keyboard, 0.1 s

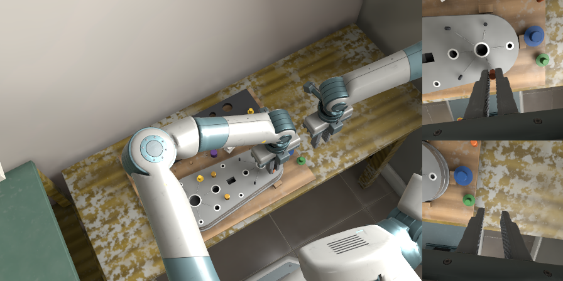R 241 1179 575, 0 100 0, 88 0 48, 28. L 95 1198 499, 0 100 0, 88 0 48, 11. Base. Camera 1292, -7 89 44, 100 8 0

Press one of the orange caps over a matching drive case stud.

L> f6 w1 x10
